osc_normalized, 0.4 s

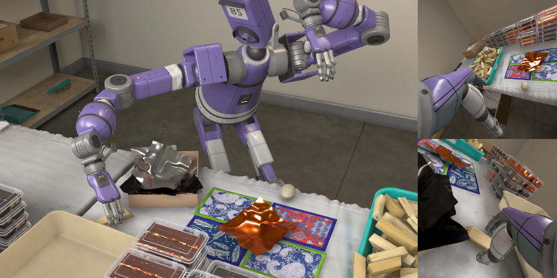R 467 -620 28, 0 0 -100, 98 22 0, 57, tips 15 11 124, 21 83 125, 4 83 125, -12 84 122. L 394 77 350, 0 0 -100, -100 0 0, 96, tips 15 12 123, 21 -106 124, 4 -106 125, -13 -107 122. Camera 1685 -754 1018, -80 29 -52, 35 94 -1

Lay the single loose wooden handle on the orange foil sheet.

[0.000, -0.001, -0.057, 0.000, 0.000, 0.000, -0.04, 0.000, 0.040, -0.001, 0.000, -0.032, 0.005, 0.000, -0.036, -0.001, 0.000, -0.037, 0.000, 0.000, 0.000, 0.000, 0.000, 0.000, 0.000, -1.00, 0.000, 0.000, 0.000, 0.000, 0.000, 0.000, 0.000, 0.000, 0.000, 0.000, 0.000, 0.000]
